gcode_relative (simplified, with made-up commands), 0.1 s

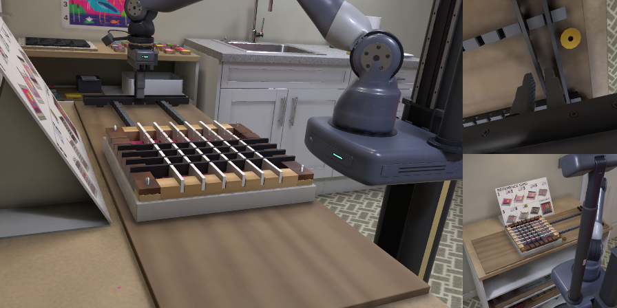R 540 -356 52, 0 0 -100, 6 -100 0, 16. Base. Camera 740 858 329, -35 -87 -34, -94 34 9

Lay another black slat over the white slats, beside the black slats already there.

G91 G1 X0.2 Y0.0 Z-4.8
